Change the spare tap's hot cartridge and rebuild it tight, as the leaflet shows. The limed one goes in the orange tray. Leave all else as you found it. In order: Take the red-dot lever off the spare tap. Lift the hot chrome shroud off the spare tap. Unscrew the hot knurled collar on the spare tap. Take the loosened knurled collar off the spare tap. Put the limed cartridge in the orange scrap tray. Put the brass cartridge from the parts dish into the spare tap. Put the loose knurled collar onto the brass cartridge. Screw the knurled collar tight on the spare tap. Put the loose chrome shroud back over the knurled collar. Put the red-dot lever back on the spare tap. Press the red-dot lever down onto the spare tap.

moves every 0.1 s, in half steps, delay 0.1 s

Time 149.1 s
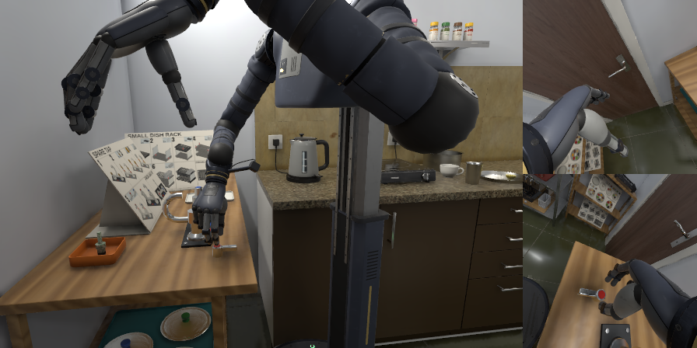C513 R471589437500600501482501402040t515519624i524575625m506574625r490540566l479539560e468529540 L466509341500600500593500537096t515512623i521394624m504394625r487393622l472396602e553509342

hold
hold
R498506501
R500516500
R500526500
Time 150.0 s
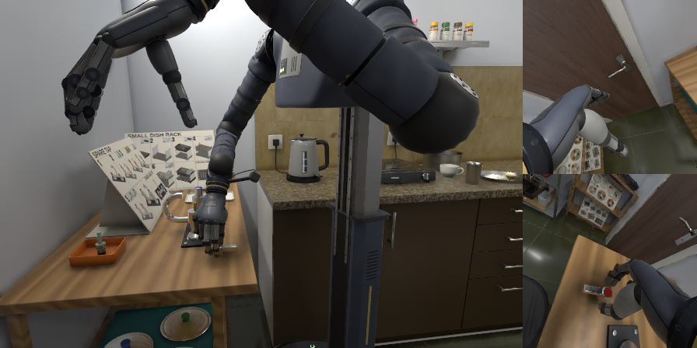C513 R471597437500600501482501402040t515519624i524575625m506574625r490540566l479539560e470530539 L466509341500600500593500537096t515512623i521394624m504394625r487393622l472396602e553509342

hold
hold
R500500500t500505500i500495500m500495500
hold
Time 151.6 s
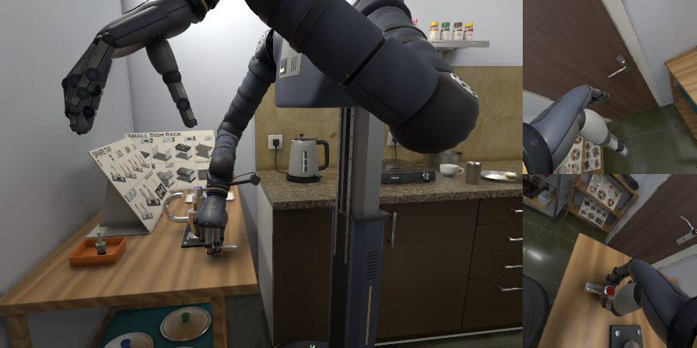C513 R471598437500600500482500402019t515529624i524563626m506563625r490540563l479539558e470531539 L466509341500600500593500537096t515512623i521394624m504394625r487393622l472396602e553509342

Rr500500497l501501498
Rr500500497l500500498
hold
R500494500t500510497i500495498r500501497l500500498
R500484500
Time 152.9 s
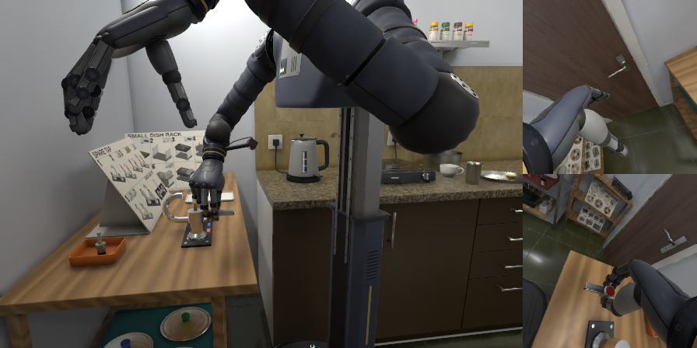C513 R469571440500600499484499401018t515529624i524562625m506562625r490543556l478541551e462523544 L466509341500600500593500537096t515512623i521394624m504394625r487393622l472396602e553509342

R446468576
R441482580
R448496571499498498500
R458506553
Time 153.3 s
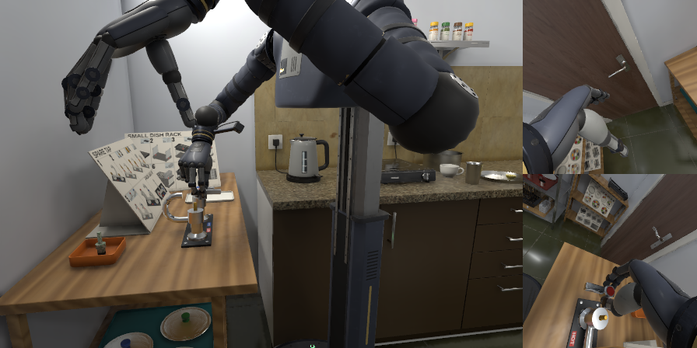C513 R458563455500600498484498401018t515529624i524562625m505562625r490543556l478541551e459510559 L466509341500600500593500537096t515512623i521394624m504394625r487393622l472396602e553509342

R473514534
R489522516500500500500
R499520503
hold
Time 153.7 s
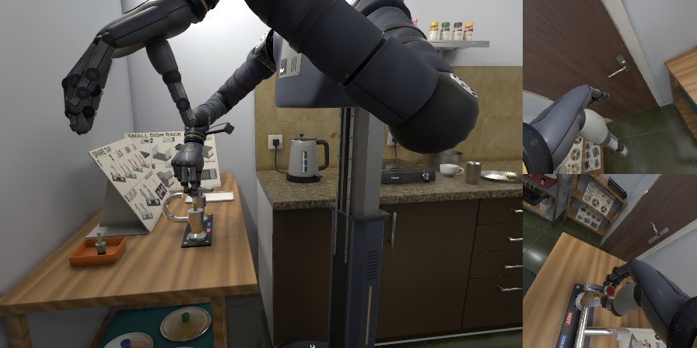C513 R452565463500600497485497401018t515529624i524562625m505562625r490543556l478541551e460503566 L466509341500600500593500537096t515512623i521394624m504394625r487393622l472396602e553509342

hold
hold
R500504500
R500510500504498498500
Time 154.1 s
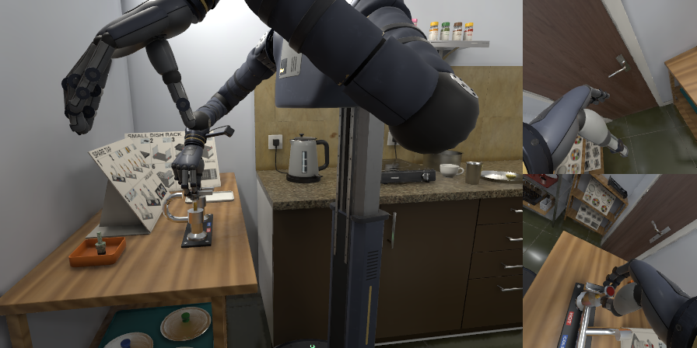C513 R452567463500600497485498401018t515529624i524562625m505562625r490543556l478541551e461504566 L466509341500600500593500537096t515512623i521394624m504394625r487393622l472396602e553509342

R502514499
R501516497t500513496
R500520500
R501520502
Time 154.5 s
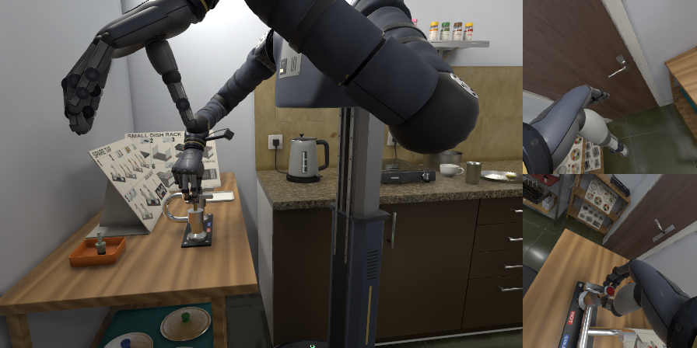C513 R452570462501600499486499401018t515529624i524562625m505562625r490543556l478541551e460505565 L466509341500600500593500537096t515512623i521394624m504394625r487393622l472396602e553509342

R501518502
R500516500
R500510500
hold
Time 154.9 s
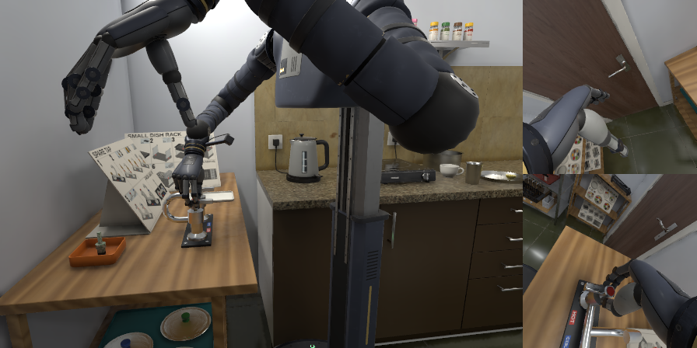C513 R452574463501600499486499401018t515529624i524562625m505562625r490543556l478541551e461507564 L466509341500600500593500537096t515512623i521394624m504394625r487393622l472396602e553509342

hold
Rt500507498i499497499m500496498
Rt500499500i500499500m500499500
Rt500499500i500501500m500501500
Rt500498500i500503500m500503500
Rt500497500i500504500m500504500
Rt500495500i500506500m500506500r500499502l500499501
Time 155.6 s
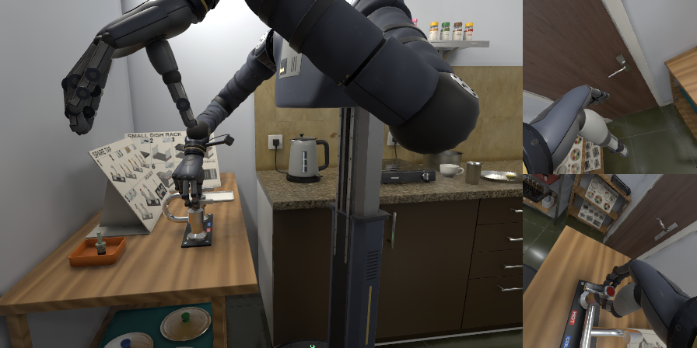C513 R452574463501600499486499401023t515527624i524564625m505565625r490543556l478541551e461507564 L466509341500600500593500537096t515512623i521394624m504394625r487393622l472396602e553509342

Rt500497500i500505500r501496503l500499503
Rt500498500m501503500r500499505
Rr500499503l501499506
Ri500501500r500501505
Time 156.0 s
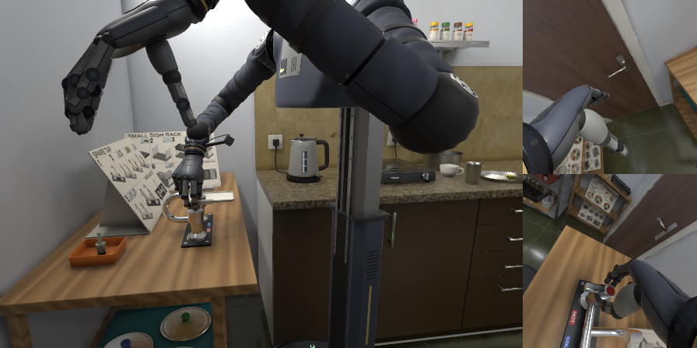C513 R452574463501600499486499401032t515523624i524570625m506570625r490541560l478540554e461507564 L466509341500600500593500537096t515512623i521394624m504394625r487393622l472396602e553509342

R500494500501502502500l500500503
R500482500501504502500r500501503l500500502
R502472499501504502500r500500502
R501470502
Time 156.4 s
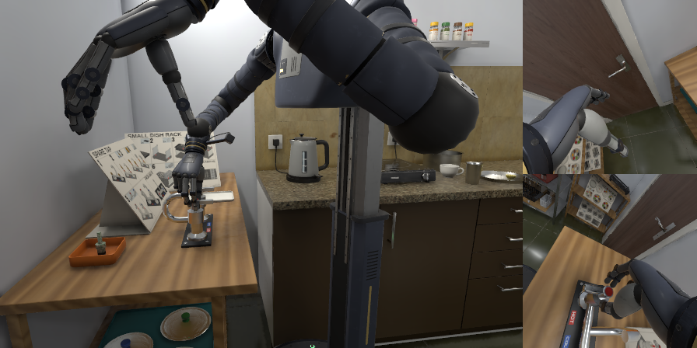C513 R452572463500600499484499401033t515523624i524571625m506570625r490541564l478540559e461507565 L466509341500600500593500537096t515512623i521394624m504394625r487393622l472396602e553509342

R501476502502502499500r500499501
Rr500499501
hold
R500500500
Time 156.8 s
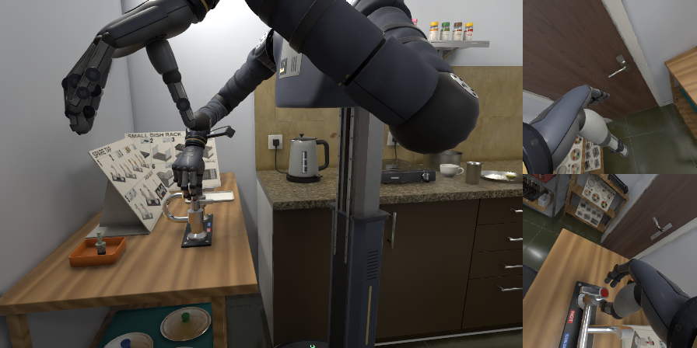C513 R452568463500600500483500401033t515523624i524571625m506570625r490540566l478540559e461505565 L466509341500600500593500537096t515512623i521394624m504394625r487393622l472396602e553509342

Rt500508500i500493500m500492500
Rt500511500i500489500m500489500
Rt500511500i500489500m500488500
Rt500501500i500499500m500499500l501500500
Rt501506498i499497499m500497499r500500499l501500499
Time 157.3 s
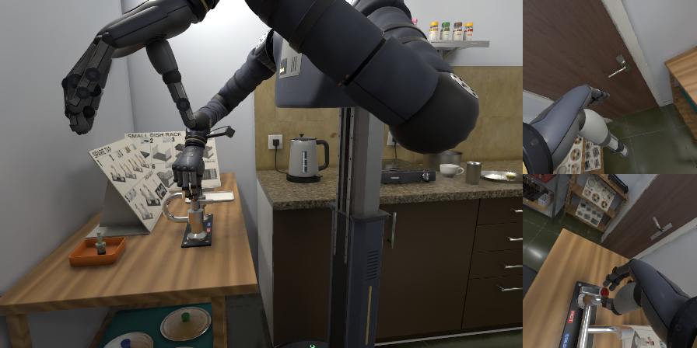C513 R452568463500600500483500401013t515533624i524561625m507560625r490540566l478540559e461505565 L466509341500600500593500537096t515512623i521394624m504394625r487393622l472396602e553509342

Rt500502500i500498500m499500500r500500501l501499500
Rt500504499i500497499m500496499r500500499
Rt501507498i499496499m500495498r500500497l500500498
Rt500498500i500501500m500501500r500501500l500500501
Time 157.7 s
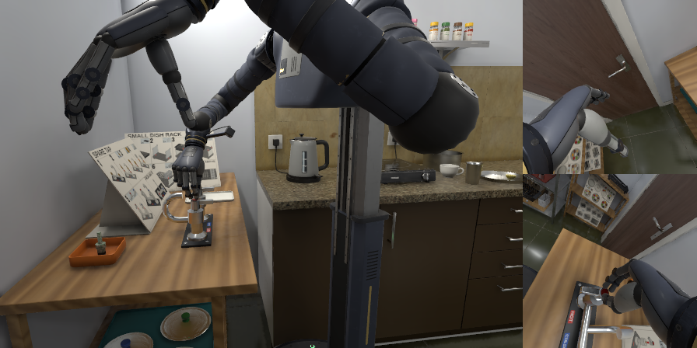C513 R452568463500600500483500401007t515536624i524558625m506558625r490540566l479539559e461505565 L466509341500600500593500537096t515512623i521394624m504394625r487393622l472396602e553509342

Rt500501500i500499500m500501500r500500501l500501500
Rt499497502i501500501m500501502r500500502l500500501
Rt500500501i500501500m500500501
Rt500506498i499498499m500496499r500500498l500500498
Rt500501500i500499500m500499500r499500500l500500501
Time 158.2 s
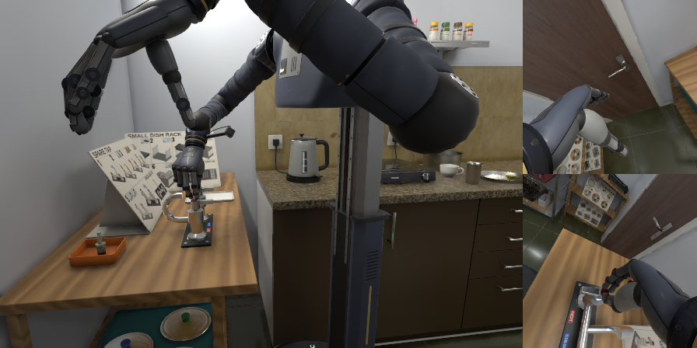C513 R452568463500600500483500401006t515537624i524557625m506557625r490540566l479539559e461505565 L466509341500600500593500537096t515512623i521394624m504394625r487393622l472396602e553509342

Rt500505499i500497500m500498499r500500499l500500499
Rt501508497i499496499m500496498r500500497l500500498
Rt500497501i500501501m500502501r500500501l500500501
hold
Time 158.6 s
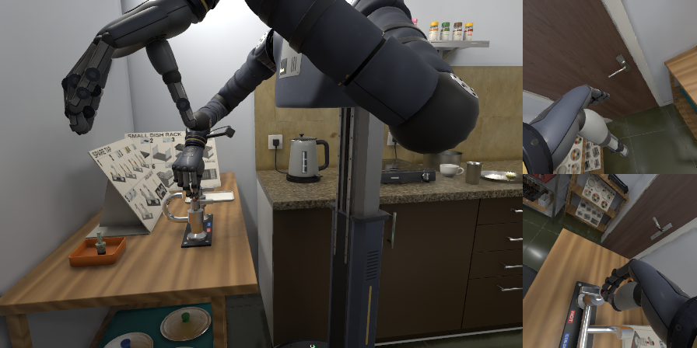C513 R452568463500600500483500401000t516543622i523554624m506554624r490540564l478539558e461505565 L466509341500600500593500537096t515512623i521394624m504394625r487393622l472396602e553509342

Rr500500502
R500502500
R500508500
R500512500
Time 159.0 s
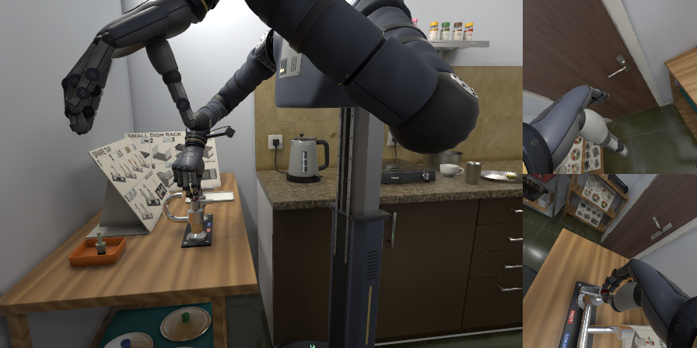C513 R452568463500600500483500401005t515537624i523557626m506557625r490540566l478539560e461505565 L466509341500600500593500537096t515512623i521394624m504394625r487393622l472396602e553509342

R500514500
R501518502e499500498
R502522504
R502524504
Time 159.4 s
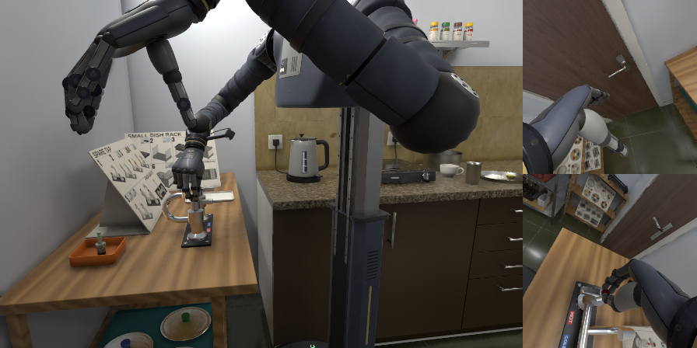C513 R452569462499600500483500401004t515536624i523557626m506555624r490540566l478539560e461506565 L466509341500600500593500537096t515512623i521394624m504394625r487393622l472396602e553509342

Rm500503502
R500518504501500497500
R500512504m501504503
R500504504
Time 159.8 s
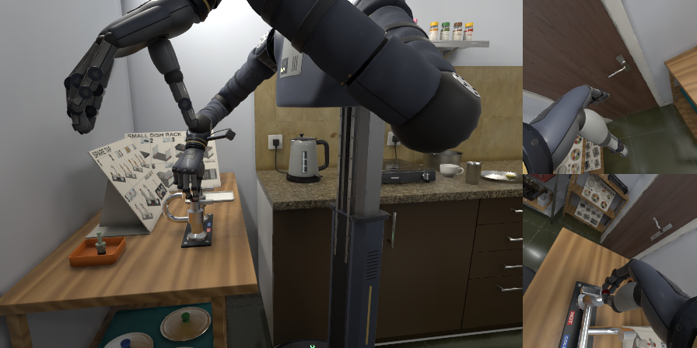C513 R452569462499600500483499401005t515536624i523557626m506555624r490540566l478539560e460505565 L467509341500600500593500537096t515512623i521394624m504394625r487393622l472396602e553509342

R500496504
R502492504t500491500i500509499m500514502
Rt500486500i500514500m500521501
Rm500514499
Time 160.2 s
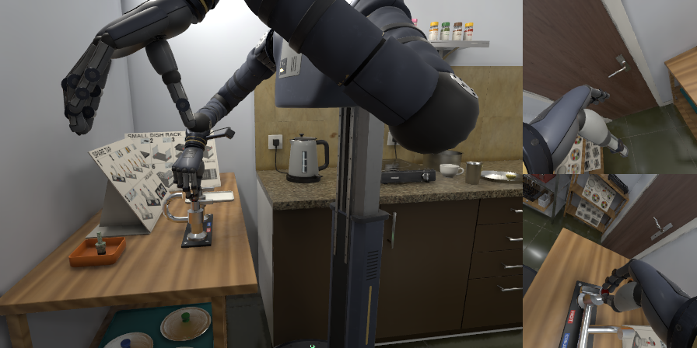C513 R452568463500600500483500401010t515535624i523559625m507561626r490540566l478539560e460505565 L466509341500600500593500537096t515512623i521394624m504394625r487393622l472396602e553509342

Rm500503499
Rm500497499
hold
R499506498
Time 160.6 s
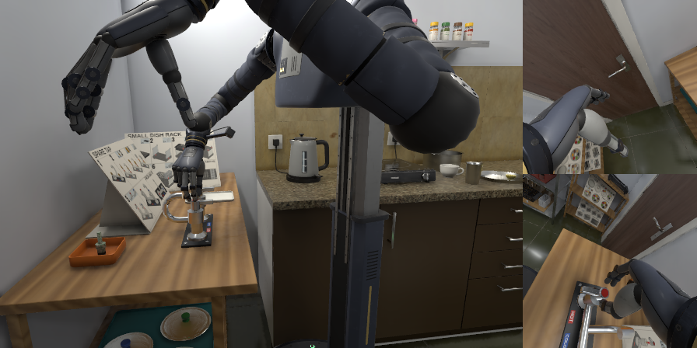C513 R452568463500600500483500401033t515523624i524571626m507572626r490540566l478539560e460505565 L466509341500600500593500537096t515512623i521394624m504394625r487393622l472396602e553509342

R499518498
R501526497
R502530499
R502522499
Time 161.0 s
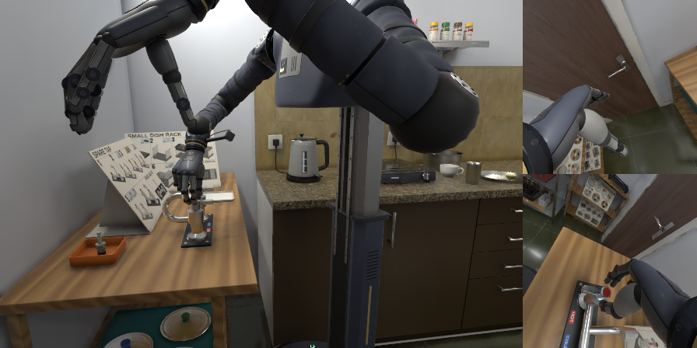C513 R452571463500600500483500401033t515523624i524571626m507571625r490540566l478539560e461506564 L466509341500600500593500537096t515512623i521394624m504394625r487393622l472396602e553509342

R500512500
hold
hold
Rt500505500i500494500m500495500
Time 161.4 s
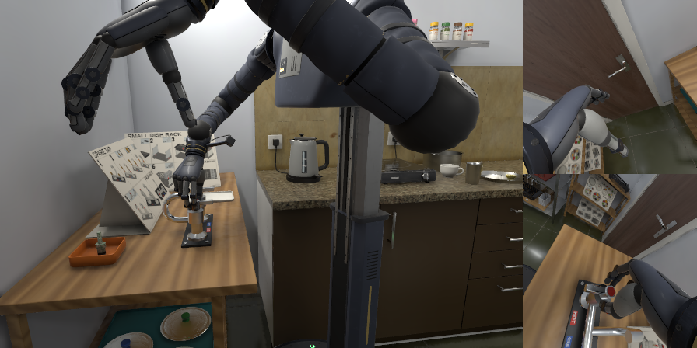C513 R452574462500600500483500401033t515523624i524571626m507571625r490540566l478539560e461507564 L466509341500600500593500537096t515512623i521394624m504394625r487393622l472396602e553509342

hold
Ri500494500m500495500
Rt500504500i500494500m500495500
Rt500499500i500494500m500495500
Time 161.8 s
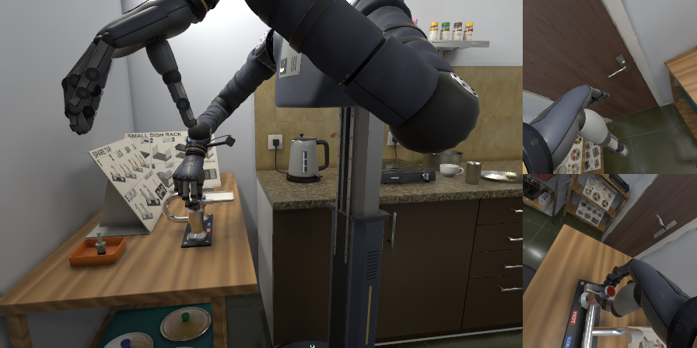C513 R452574462500600500483500401023t515527624i524564626m507566625r490540566l478539560e461507564 L466509341500600500593500537096t515512623i521394624m504394625r487393622l472396602e553509342

Rm500495500
Rt500508498i499496498m499497498l501500499
Rt501518495i499493497m499494497r500500497l501500497
Rt502525492i498490496m499491496
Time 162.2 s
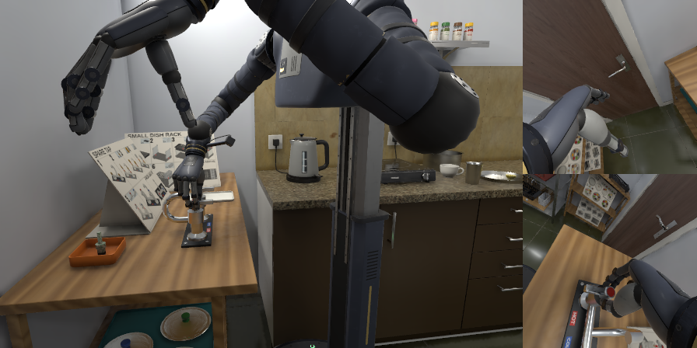C513 R452574462500600500483500401019t515527624i524561626m506563625r490540566l479539559e461507564 L466509341500600500593500537096t515512623i521394624m504394625r487393622l472396602e553509342

Rm500491496r500500497l501500497
Ri498488496m500490496r500500497l501500498
Rl501500498
Rr500500497l500500498
hold
Rt503522493r500501497l500500498
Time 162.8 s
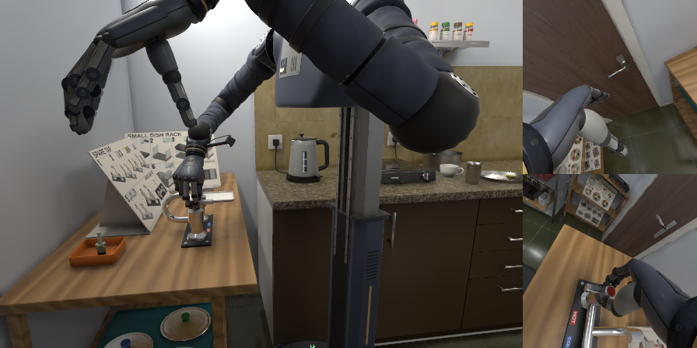C513 R452574462500600500483500401017t515529624i524561625m506563625r490540560l479539554e461507564 L466509341500600500593500537096t515512623i521394624m504394625r487393622l472396602e553509342

R500496500
R500492500
R500492500r499501499l500501499
R499492498
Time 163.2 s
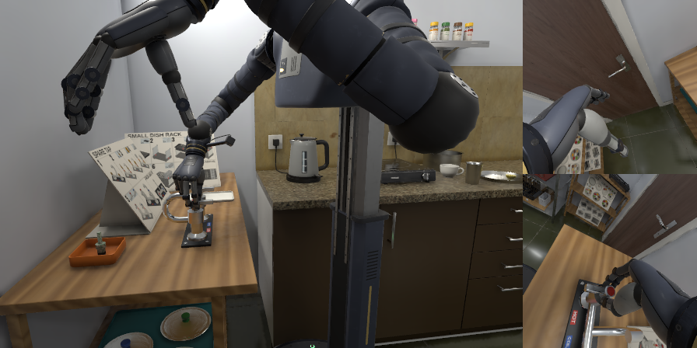C513 R452574463500600500483500401017t515530624i524561626m506563625r490541558l479539553e461507564 L466509341500600500593500537096t515512623i521394624m504394625r487393622l472396602e553509342

hold
Rr500501499l500501499
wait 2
Rt501511497i499494498m500495498
Rt500501500i500501500m500501500
Rt500499500i500502500m500502500l500500501
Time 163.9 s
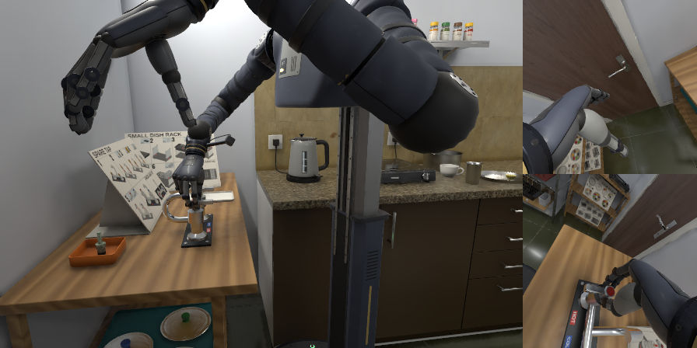C513 R452574462500600500483500401018t515529624i524561626m507563625r490542556l478541551e461507564 L466509341500600500593500537096t515512623i521394624m504394625r487393622l472396602e553509342

Rt500498500i500503500m500503500
R501500502t500498499i500504500m500504500
Rt500494499i500509500m500507500r500499502l501499502
Rt500492500i500510500m500508500l501498503
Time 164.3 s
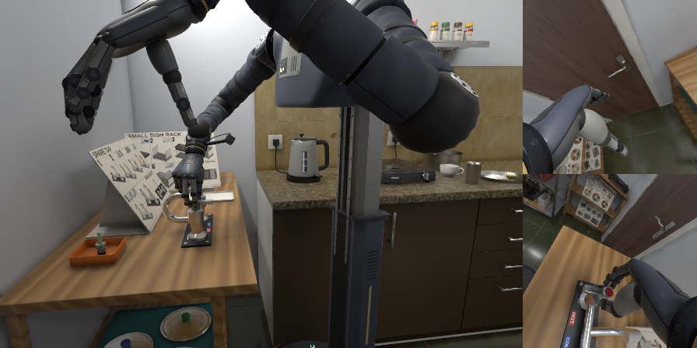C513 R452573462500600500483500401026t515525624i524565626m506567625r490542557l478541552e461507564 L466509341500600500593500537096t515512623i521394624m504394625r487393622l472396602e553509342

Rt500495500r500499506l500499502
Rr500499504l501498503
Ri499501500l501499503
R500494500r500500502
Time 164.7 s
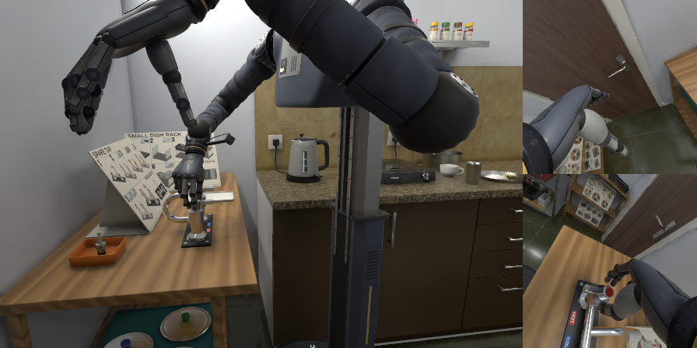C513 R452573462500600500483500401040t515519624i524574626m507574625r490540562l479539556e461507564 L466509341500600500593500537096t515512623i521394624m504394625r487393622l472396602e553509342

R500480500r500500502l500500502
R501456497r500500502
R508432492500502500500r500500502l500500501
R517424479500510500500r500500502l500501501
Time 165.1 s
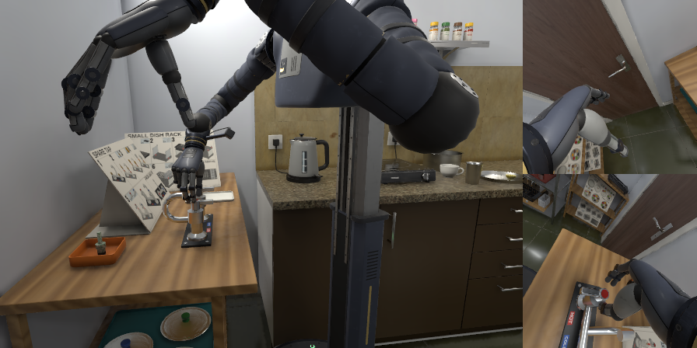C513 R452567462500600500483500401040t515519624i523574626m507574625r490540564l479538558e460505565 L466509341500600500593500537096t515512623i521394624m504394625r487393622l472396602e553509342

R531428460500524500500
R542438447500534500500
R546444440500538500500
R540454447500532500500e490552417
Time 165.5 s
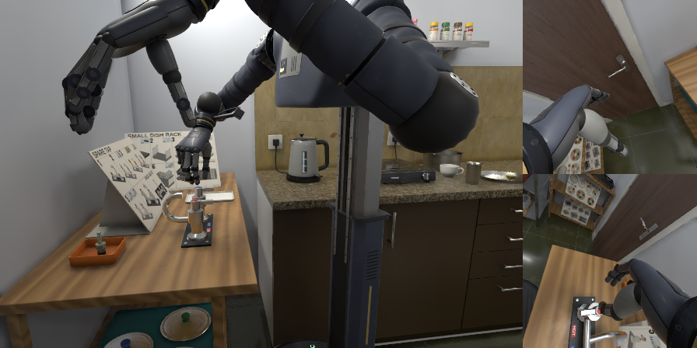C513 R459552454500600500465500406040t515519624i523574626m507574625r490540566l478539559e459510558 L466509341500600500593500537096t515512623i521394624m504394625r487393622l472396602e553509342

R527468462500522500500
R514482478500512500500
hold
hold
